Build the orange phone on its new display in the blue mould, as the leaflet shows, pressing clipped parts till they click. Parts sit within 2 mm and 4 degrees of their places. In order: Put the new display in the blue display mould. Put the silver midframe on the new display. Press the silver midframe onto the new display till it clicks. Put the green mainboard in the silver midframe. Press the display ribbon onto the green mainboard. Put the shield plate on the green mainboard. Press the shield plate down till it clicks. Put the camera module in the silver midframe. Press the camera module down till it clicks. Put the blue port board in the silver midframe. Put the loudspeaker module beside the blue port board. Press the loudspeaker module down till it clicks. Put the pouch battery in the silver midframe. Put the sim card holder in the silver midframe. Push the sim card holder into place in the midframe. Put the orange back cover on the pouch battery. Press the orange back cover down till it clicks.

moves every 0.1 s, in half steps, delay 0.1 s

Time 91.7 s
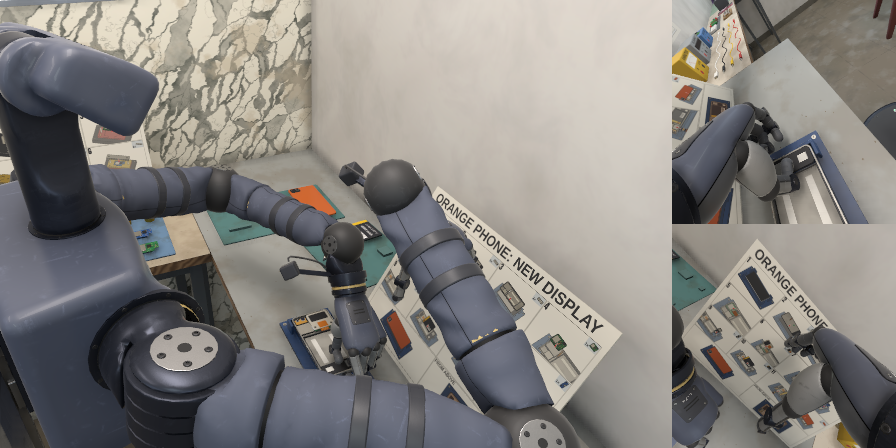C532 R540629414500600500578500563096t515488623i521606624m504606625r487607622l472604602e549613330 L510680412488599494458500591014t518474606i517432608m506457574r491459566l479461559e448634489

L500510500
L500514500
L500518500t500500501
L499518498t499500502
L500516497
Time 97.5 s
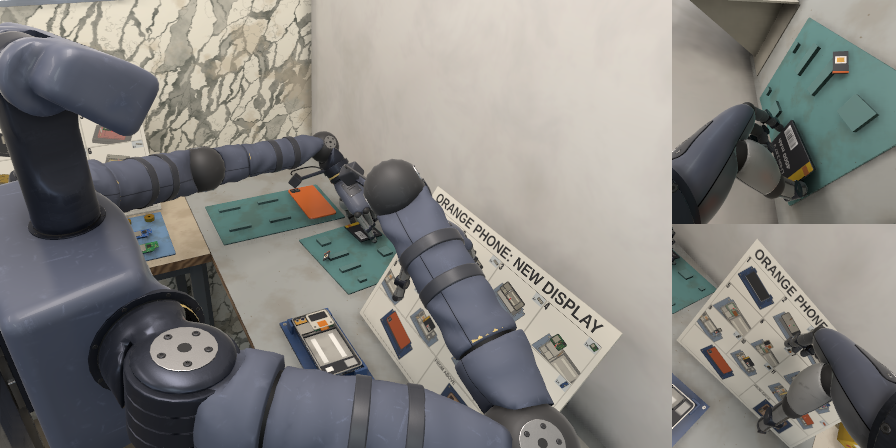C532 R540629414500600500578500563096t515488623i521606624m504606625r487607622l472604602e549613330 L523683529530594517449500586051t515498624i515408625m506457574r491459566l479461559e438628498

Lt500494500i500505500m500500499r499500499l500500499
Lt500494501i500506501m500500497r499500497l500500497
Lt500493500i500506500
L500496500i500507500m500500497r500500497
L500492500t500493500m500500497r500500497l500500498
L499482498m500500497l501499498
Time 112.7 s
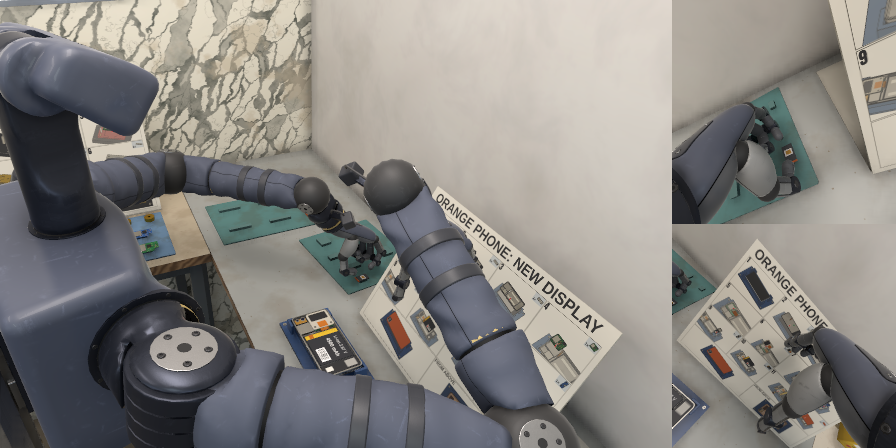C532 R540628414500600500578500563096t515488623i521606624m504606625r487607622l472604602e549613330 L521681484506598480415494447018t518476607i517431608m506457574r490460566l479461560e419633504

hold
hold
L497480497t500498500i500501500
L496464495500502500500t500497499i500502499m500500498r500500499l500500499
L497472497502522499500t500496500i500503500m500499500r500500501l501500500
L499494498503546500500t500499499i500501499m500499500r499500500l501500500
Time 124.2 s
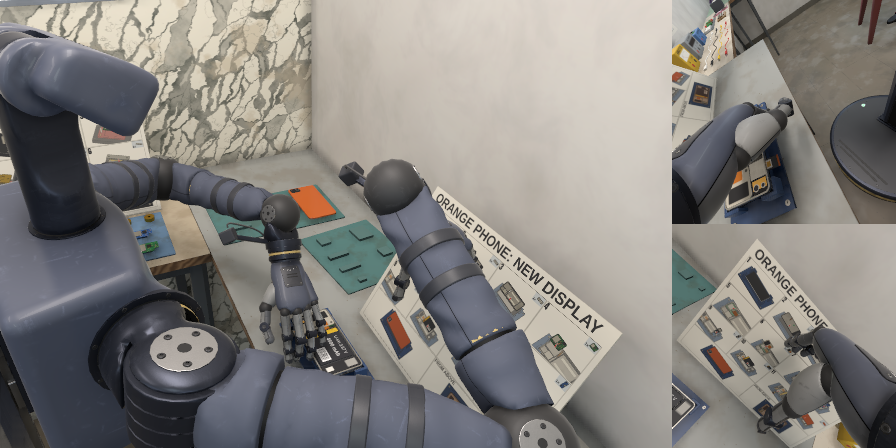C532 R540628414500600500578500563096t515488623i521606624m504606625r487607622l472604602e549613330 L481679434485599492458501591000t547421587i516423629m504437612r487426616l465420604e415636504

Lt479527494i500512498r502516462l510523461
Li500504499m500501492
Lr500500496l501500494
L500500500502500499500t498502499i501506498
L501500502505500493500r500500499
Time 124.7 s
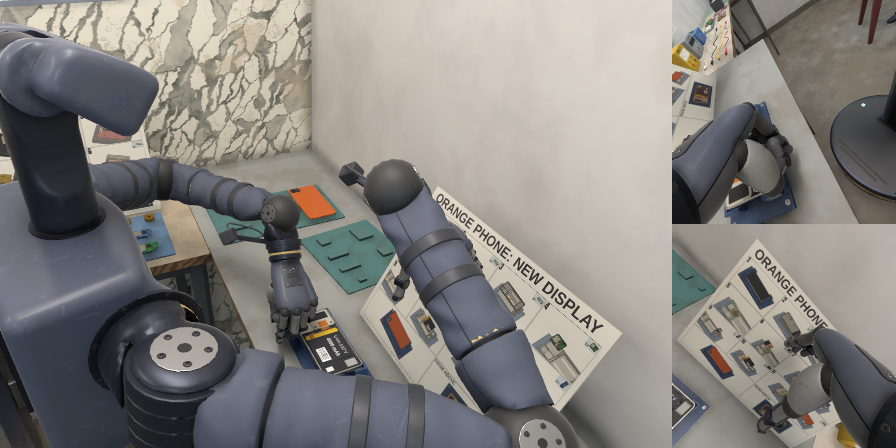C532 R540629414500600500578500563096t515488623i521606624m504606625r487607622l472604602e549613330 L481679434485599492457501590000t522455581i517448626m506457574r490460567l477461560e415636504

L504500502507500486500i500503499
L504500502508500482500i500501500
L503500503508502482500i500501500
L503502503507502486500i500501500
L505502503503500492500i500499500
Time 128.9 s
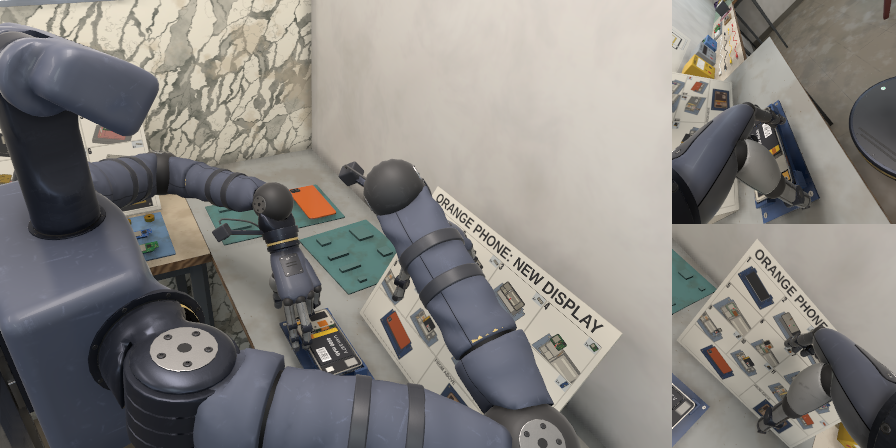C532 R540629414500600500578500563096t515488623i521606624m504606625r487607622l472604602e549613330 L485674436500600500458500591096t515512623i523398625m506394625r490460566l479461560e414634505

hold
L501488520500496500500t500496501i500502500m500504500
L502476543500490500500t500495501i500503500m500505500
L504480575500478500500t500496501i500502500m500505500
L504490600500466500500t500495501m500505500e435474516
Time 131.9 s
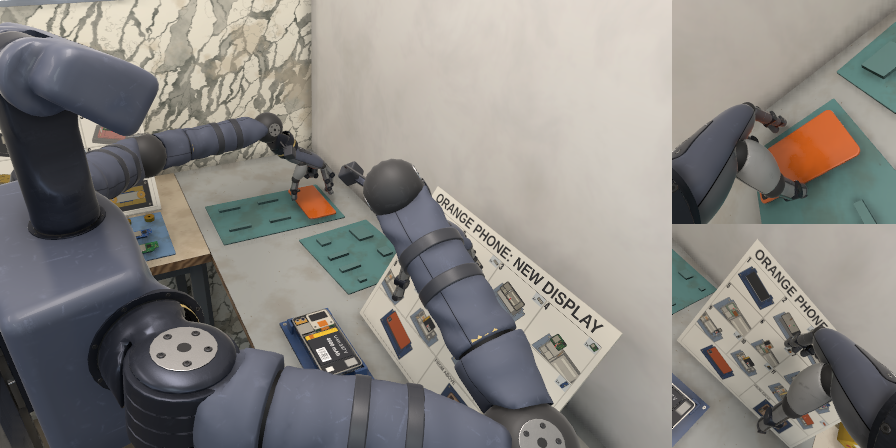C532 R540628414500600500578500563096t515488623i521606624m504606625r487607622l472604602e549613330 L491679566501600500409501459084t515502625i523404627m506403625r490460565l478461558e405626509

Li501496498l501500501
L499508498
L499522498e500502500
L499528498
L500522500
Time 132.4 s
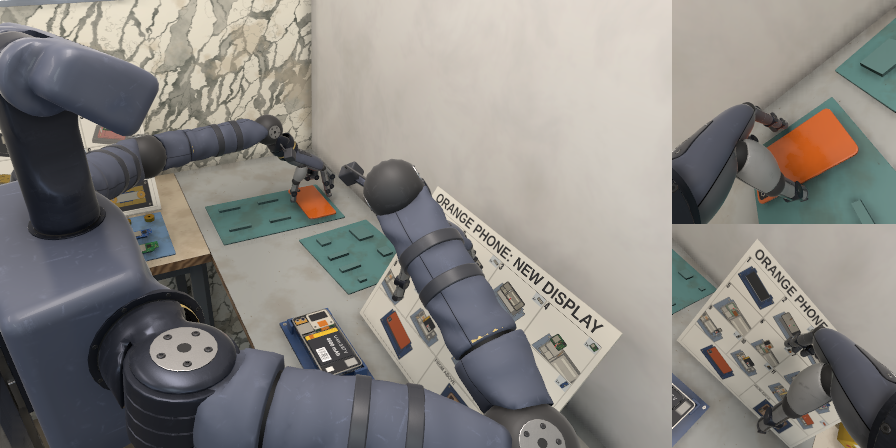C532 R540629414500600500578500563096t515488623i521606624m504606625r487607622l472604602e549613330 L491682566501600500409501459085t515504625i524406628m506402625r490460566l479461560e405627509

L502514499
Li500496498
L499504498i500495498
Li500495498
Li501495498
Lt501491500i501502498m500505500
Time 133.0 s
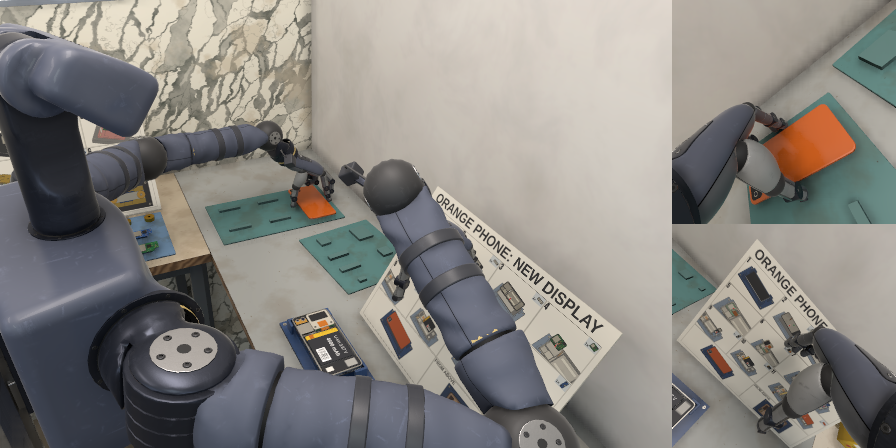C532 R540628414500600500578500563096t515488623i521606624m504606625r487607622l472604602e549613330 L491684566502600500409502459086t514504625i523406628m506402625r490460566l479461560e406627509

hold
Lt501496500i500498498m500505500
Lt500494500i500489498m500505500
Lt500497500i500495500m500501500
Lt500492501i500505500m500503500r500500499l500500499
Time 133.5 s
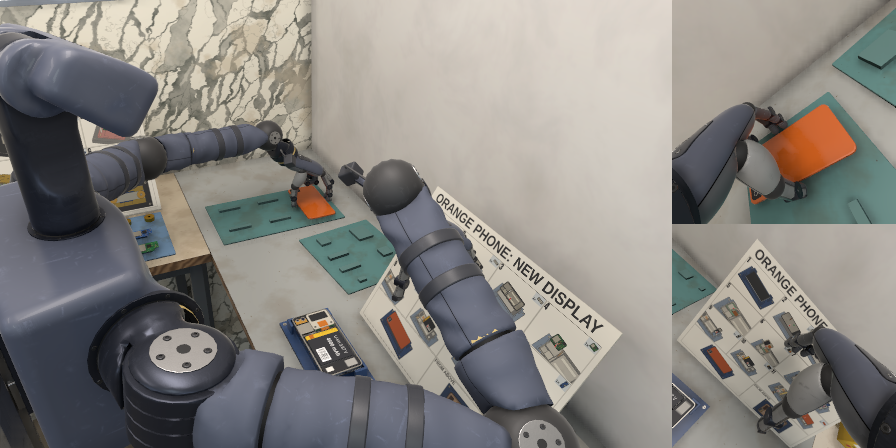C532 R540628414500600500578500563096t515488623i521606624m504606625r487607622l472604602e549613330 L491684566501600500409501459083t515501624i524400625m506407625r490460566l479461560e406627509

Lt501488501i500511501m500504500r500500497l500500497
hold
Lt501488501i500505500m500504500r500500497
Lm500504500r500500497l501500498
L503502500t500488500m500505500l501499498
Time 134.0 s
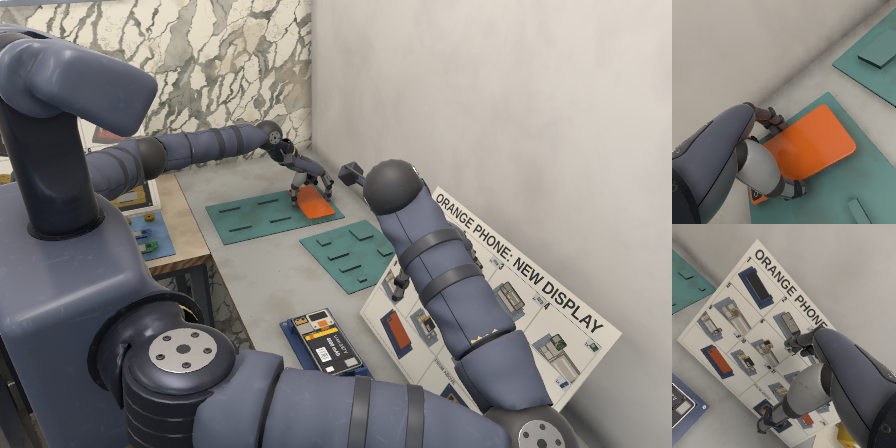C532 R540628413500600500578500563096t515488623i521606624m504606625r487607622l472604602e549613330 L490684566501600500409501459075t515499624i524409626m506409625r490460562l479461557e406627509

L501500502r500500497l501499498
L502492499i500503500r500500497l500500498
L502480496i499504500m500505500l500500498
L502470477i499505500r500499497l500500498
L503466445
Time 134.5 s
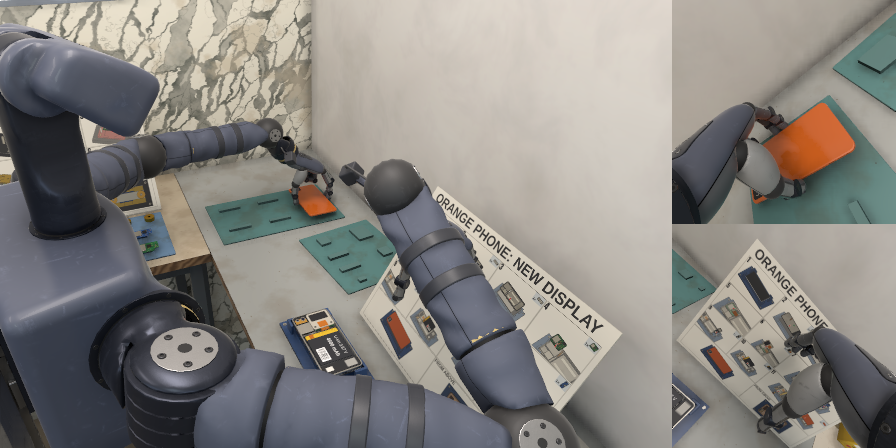C532 R540629414500600500578500563096t515488623i521606624m504606625r487607622l472604602e549613330 L491680564501600500409501459073t515497624i523409625m506409625r490460559l479460553e403626509

L505472417m500506500l500499498
L508482398
L510492389r499499499
L510496386
L510498386e480498499
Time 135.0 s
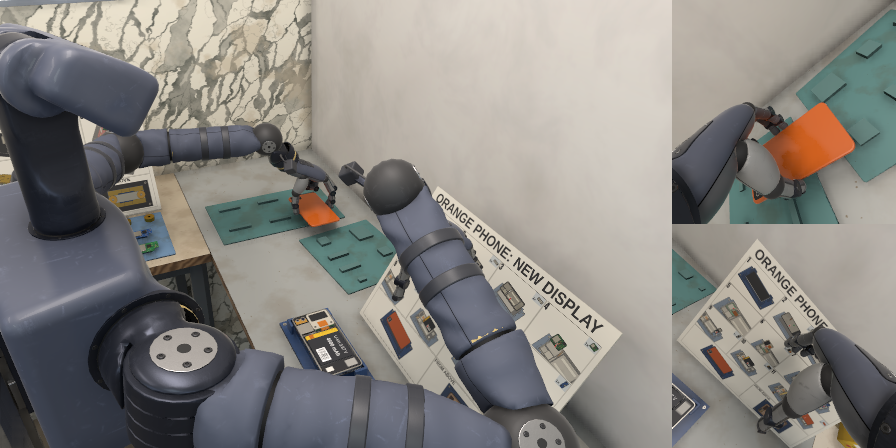C532 R540629414500600500578500563096t515488623i521606624m504606625r487607622l472604602e549613330 L493676537501600501409502459073t515497624i523409625m506409625r490458557l478459551e392625510

L509498384r500499499l500499499e492498499
L510498386
L510498386
L510498386
L510498386
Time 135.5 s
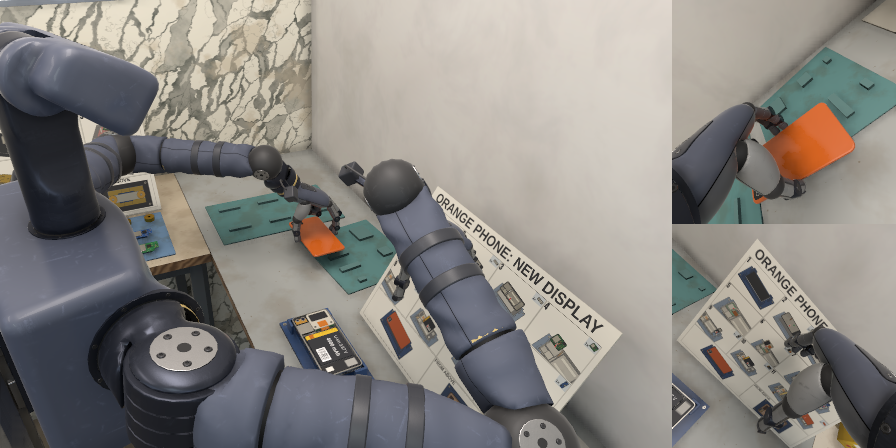C532 R540629414500600500578500563096t515488623i521606624m504606625r487607622l472604602e549613330 L495675507502600501409502459073t515497624i523409625m506409625r490458556l478458551e392626509

L510498386e536512498
L510498386e546510498
L510496386
L510498386
L509498387
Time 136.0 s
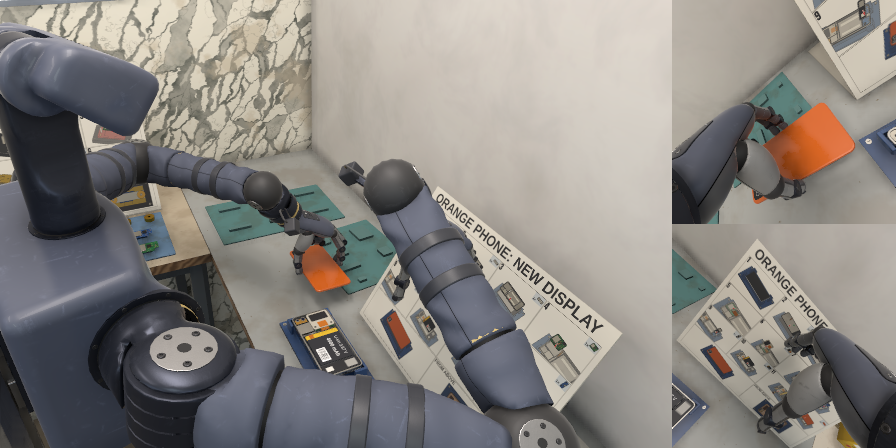C532 R540629414500600500578500563096t515488623i521606624m504606625r487607622l472604602e549613330 L498675476502600501409502459073t515497624i523409625m506409625r490458556l478458551e405631508

L510498386
L510498386500498500500
L510498386e593522465
L510498389
L508500390
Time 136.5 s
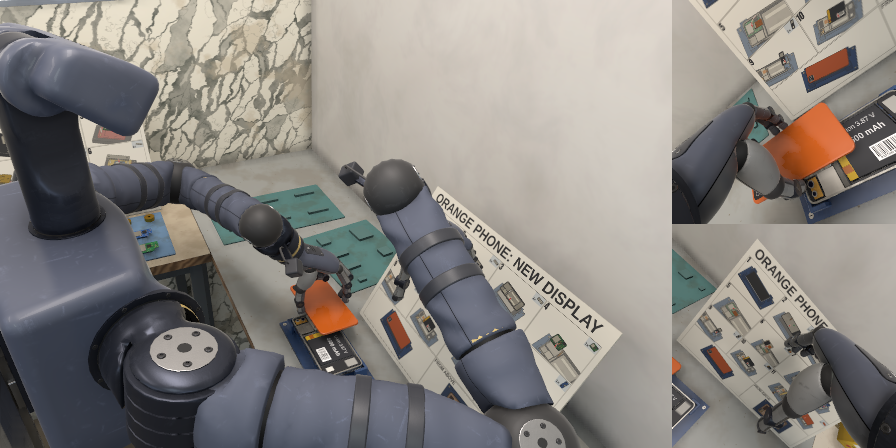C532 R540629414500600500578500563096t515488623i521606624m504606625r487607622l472604602e549613330 L501674446502600501409502458073t515497624i523409625m506409625r490458556l478458551e428638499

L507506407
L505510438
L502510469
L501504489
hold
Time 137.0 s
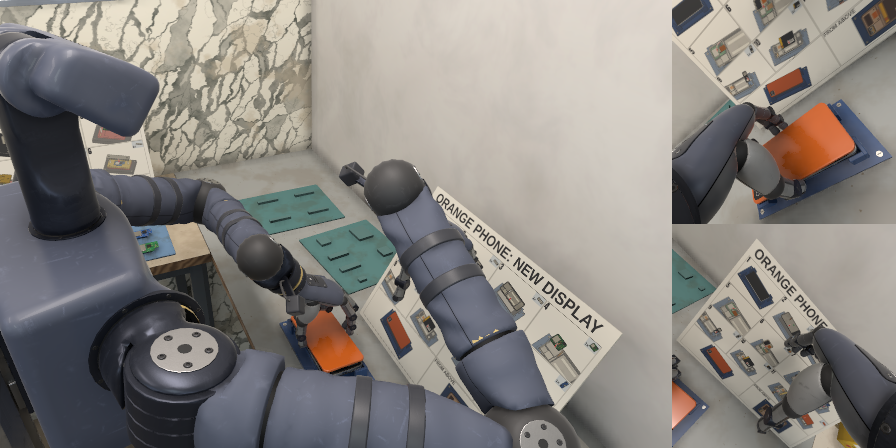C532 R540628414500600500578500563096t515488623i521606624m504606625r487607622l472604602e549613330 L502676431502600501409502458073t515497624i523409625m506409625r490458556l478458551e440642490

hold
hold
L500502500504500502500t499490500i501505500m500506499r500499500
L502504499508500503500
L500506497
L502506499504500502500
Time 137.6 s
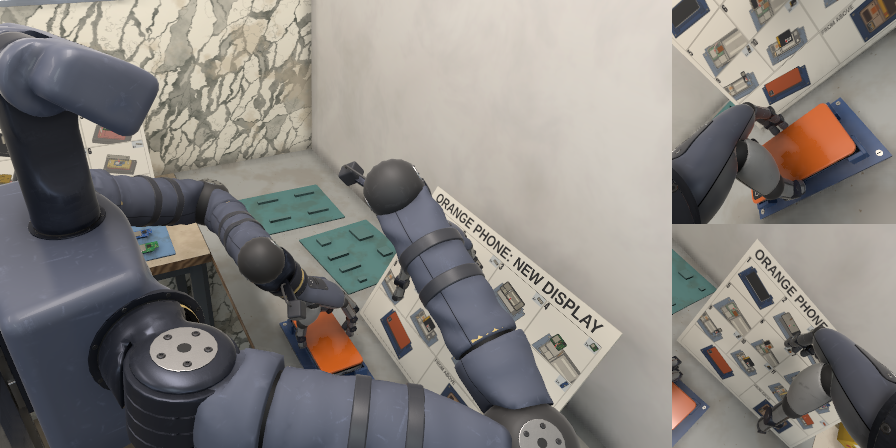C532 R540629414500600500578500563096t515488623i521606624m504606625r487607622l472604602e549613330 L502676431500600504409502458073t514498624i524410625m506409625r490457556l478458551e441642489

L500506500
Lt501489501i499504501
hold
hold
L500498500500498500500
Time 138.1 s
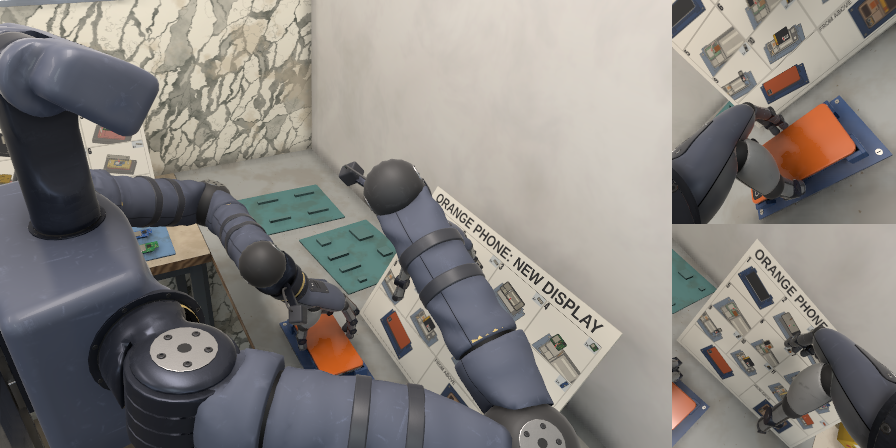C532 R540629414500600500578500563096t515488623i521606624m504606625r487607622l472604602e549613330 L502677431500600505409502458073t514498624i524409626m506409625r490457556l478458551e442642489

L500498500500494497500
hold
hold
hold
L500500500497500500500e498494504
L501500502494498500500t502489500
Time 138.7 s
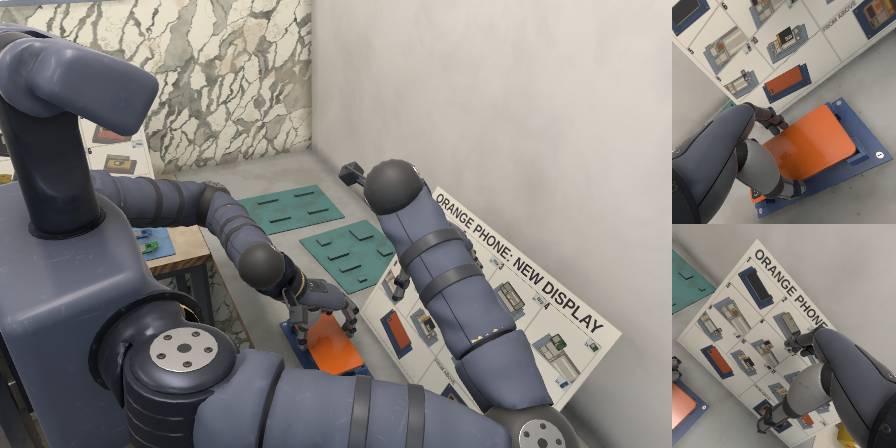C532 R540629414500600500578500563096t515488623i521606624m504606625r487607622l472604602e549613330 L502677431501600505410503456073t514498624i524410626m506409625r490457556l478458551e442642489

L500500503
hold
L500500500
hold
Lt502491501i500503500m499504500
Lt501497500i500501500m500501500
Lt500501500i500499500m500499500
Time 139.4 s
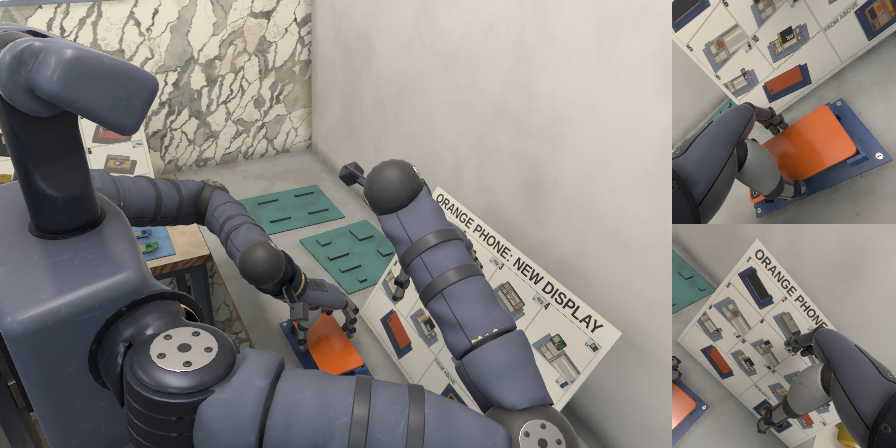C532 R540629414500600500578500563096t515488623i521606624m504606625r487607622l472604602e549613330 L502677431501600503411502455075t514499624i524409626m506409625r490457556l478458551e441642489

Lt500502500i500498500m500498500
Lt500503500i500496500m500497500
Lt500504500i500495500m500496500
Li500497500m500496500r500501502l500501501
Lt501502500m500497500r500503504l501503503
Li500499500r500501505l500502504
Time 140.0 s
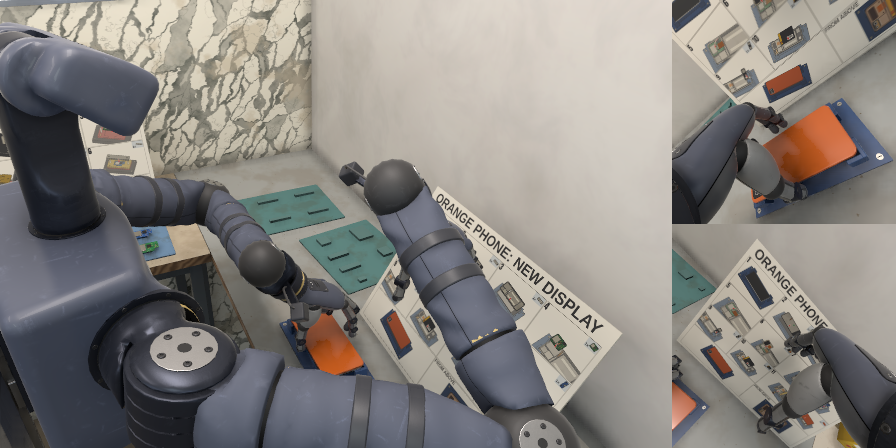C532 R540629414500600500578500563096t515488623i521606624m504606625r487607622l472604602e549613330 L502677431501600503411502455084t514504624i524404626m506404625r490457557l478458551e441642489

L500494500500502500500r500501503l501502506
L500488500498504501500r500499504
L498488501496504501500l501500504
L496490501496504501500r500499503l500500502
L498494501496504501500r500500502l500500502
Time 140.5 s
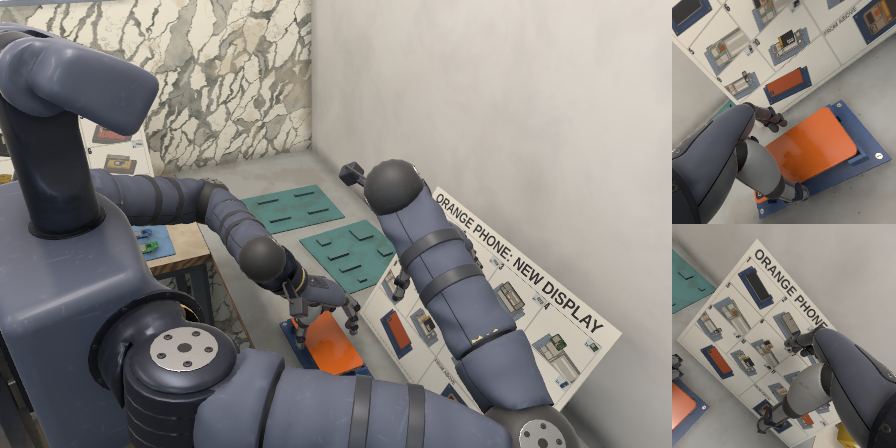C532 R540629414500600500578500563096t515488623i521606624m504606625r487607622l472604602e549613330 L502675431500600501410501457086t515504624i524403626m506403625r490458563l479461558e440641490

hold
L500500500
Lr500501501
Lt500494500i500503499m500505500r500501502
Lt500487500i500511499m500512500
Lt500487500i500511499m500512500
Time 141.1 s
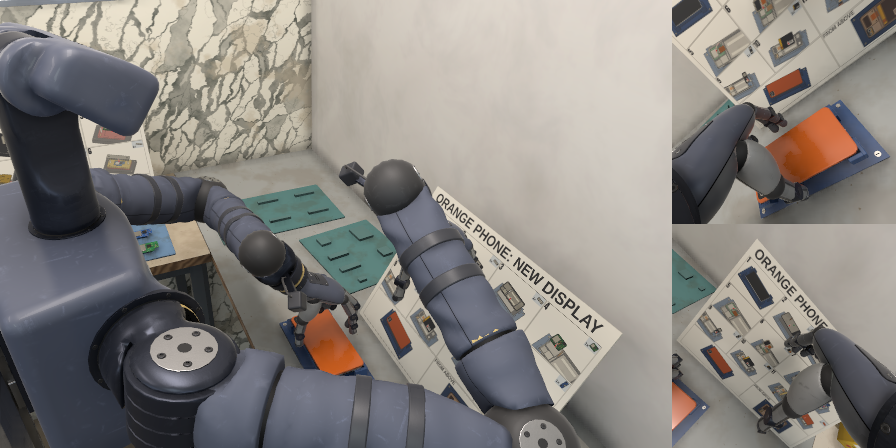C532 R540629414500600500578500563096t515488623i521606624m504606625r487607622l472604602e549613330 L502675431500600500409500458081t515501624i524405625m506406625r490459566l479461560e440641491

Lt500487500i500513500m500512500
Lt500494500i499504500m500503500r500500499
Lt501482498i499510500m500508499r500500497l500500498
Lt500499500i500502500m500501500r500501500l501500500
Lt501485498i500510499m500509498r500500499l500500499
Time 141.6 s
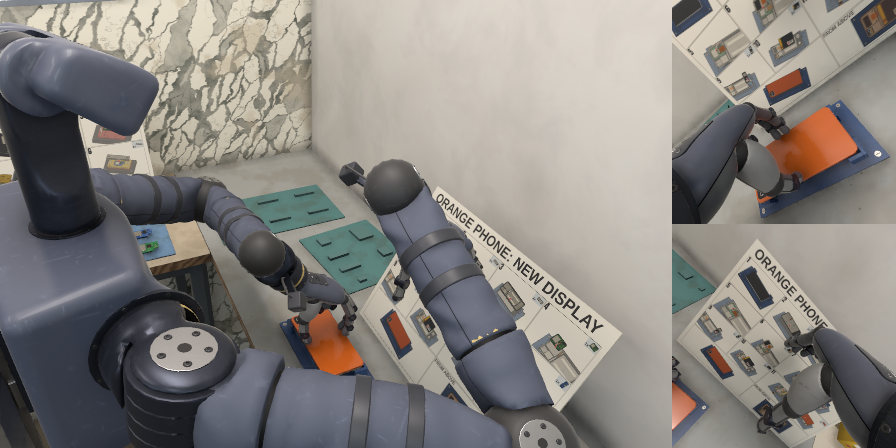C532 R540629414500600500578500563096t515488623i521606624m504606625r487607622l472604602e549613330 L502675431500600500409500458046t515481624i523421625m506420625r490459565l479461559e440641491

Lt500506501i500499501m500500501r500500502l500500501
hold
Li500496501
L500502500
Lm500499500
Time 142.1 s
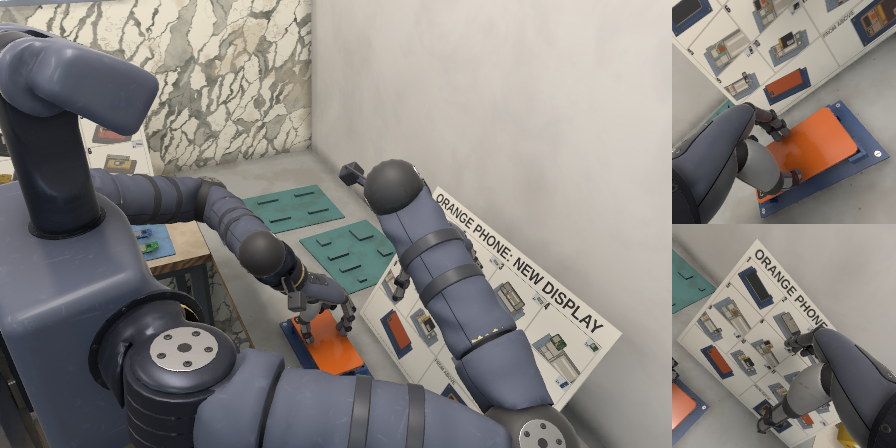C532 R540629414500600500578500563096t515488623i521606624m504606625r487607622l472604602e549613330 L502675431500600500409500458049t515485624i523421626m506421625r490460566l478461559e440641491

hold
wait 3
L500502500
hold
L500506500
L498510501
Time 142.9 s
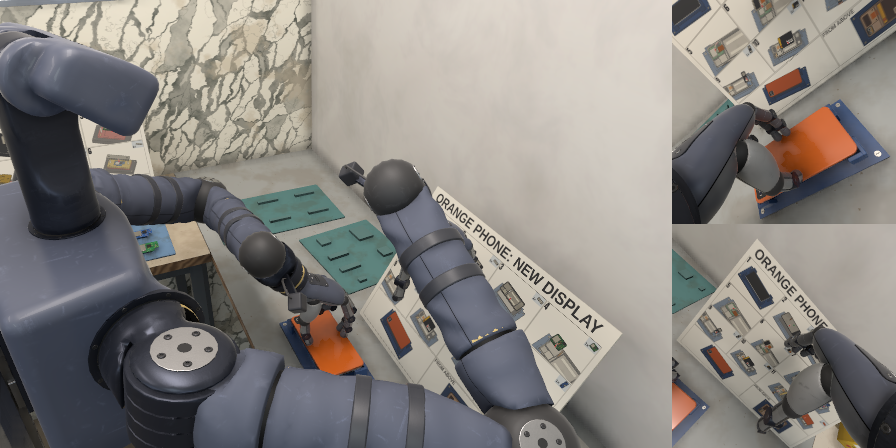C532 R540629414500600500578500563096t515488623i521606624m504606625r487607622l472604602e549613330 L502675431500600500409500458050t515485624i523421626m506420625r490460566l478461559e440642491

L497516500
L497520500
L498526501
L498530501t500501500
hold
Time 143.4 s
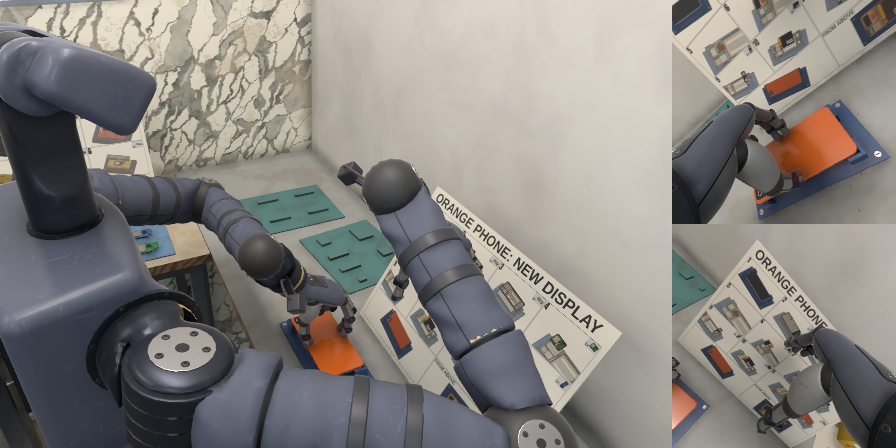C532 R539628413500600500578500563096t515488623i521606624m504606625r487607622l472604602e549613330 L502676431501600500409501458050t515486624i523422626m506421625r490460566l478461559e439642491

L497530500i501499500
Lt500500501
Li501498500
L497526500t500504501i501493500m501494501
L498508501t500512501i501486500m501487501
L499484508t500514500i501485499m501486500
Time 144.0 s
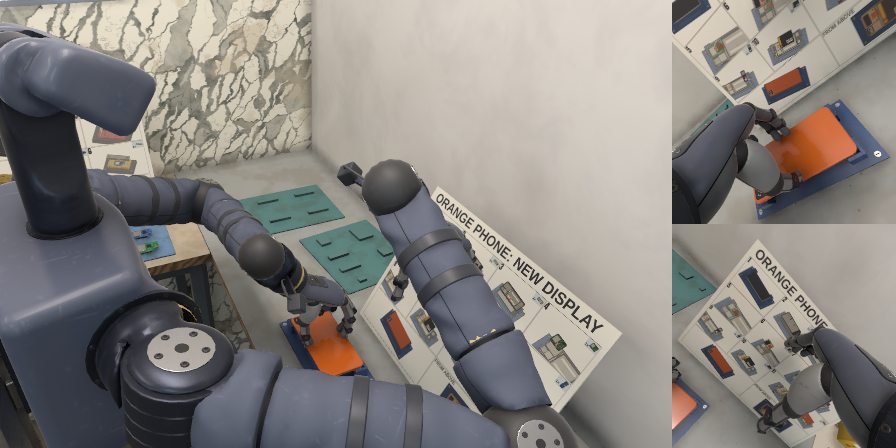C532 R539628413500600500578500563096t515488623i521606624m504606625r487607622l472604602e549613330 L502676431500600499409500458054t515486625i524416625m507418625r490460566l478461559e439642491

L505462533t499515499i500488499m500486500e491470521
L505448561t500503499i499499500m500496500
L487454580t500498500i499504501m499502500
L467468587m499505500
L444478579
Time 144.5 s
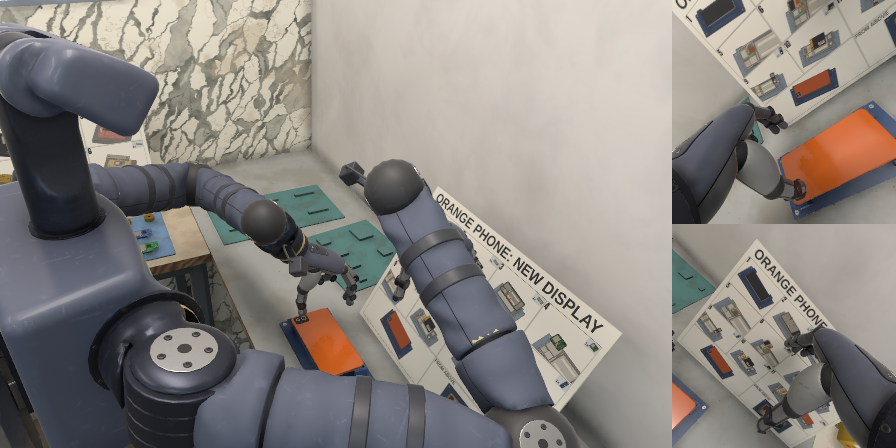C532 R540628414500600500578500563096t515488623i521606624m504606625r487607622l472604602e549613330 L499666447500600500409500458073t515497624i524410625m506409625r490460566l478461559e428635500

L430480566t500499500m500502500e399478542
L428484546e410476533
L438488529
L465494514
L488498505
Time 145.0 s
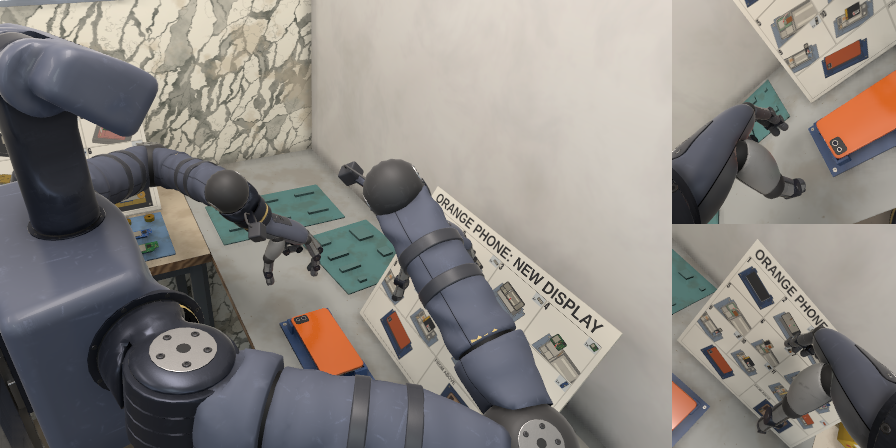C532 R539628414500600500578500563096t515488623i521606624m504606625r487607622l472604602e549613330 L484662459500600500409500458070t515496624i524411626m506411625r490460566l478461559e408630508

hold
hold
hold
hold
hold
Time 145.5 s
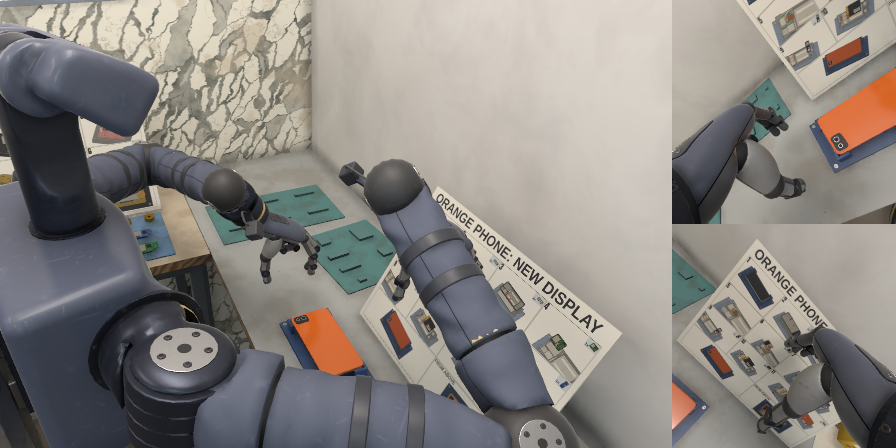C532 R540628414500600500578500563096t515488623i521606624m504606625r487607622l472604602e549613330 L484662459500600500409500458070t515496624i524411626m506411625r490460566l478461559e408630508

hold
hold
hold
hold
hold
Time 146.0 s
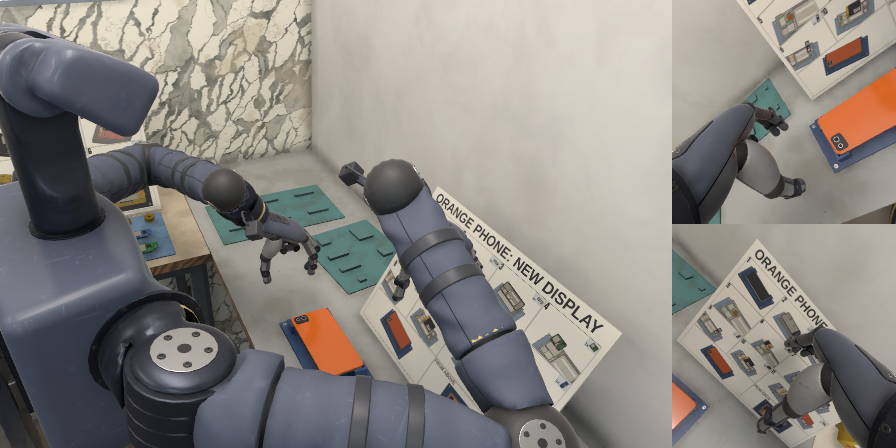C532 R540628414500600500578500563096t515488623i521606624m504606625r487607622l472604602e549613330 L484662459500600500409500458070t515496624i524411626m506411625r490460566l478461559e408630508

hold
hold
hold
hold
hold
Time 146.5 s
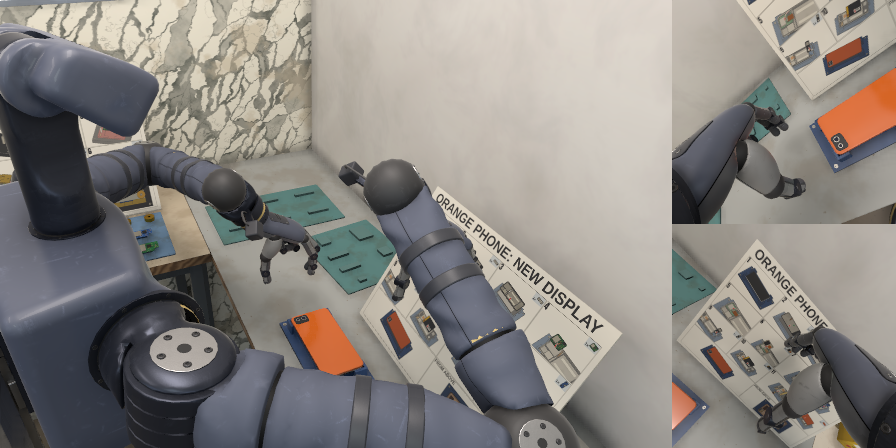C532 R540628414500600500578500563096t515488623i521606624m504606625r487607622l472604602e549613330 L484662459500600500409500458070t515496624i524411626m506411625r490460566l478461559e408630508

done
